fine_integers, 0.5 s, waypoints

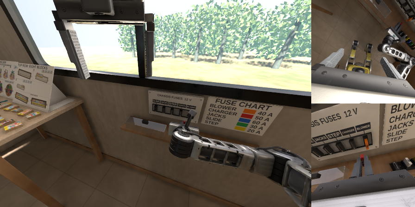R 490 -196 114, 81 -41 -41, -45 -89 0, 8. L 340 36 412, 0 0 -100, 0 -100 0, 110. Base. Camera 129 -11 458, 85 -11 -51, -12 -99 0
49045,-19579,11449,23783,-5662,15382,781,33968,3628,41151,31415,5,10,11000,0,0,0

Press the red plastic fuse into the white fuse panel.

52005,-18093,12107,20512,-4855,18840,0,33970,3630,41149,31410,5,6,11000,18,-4,2
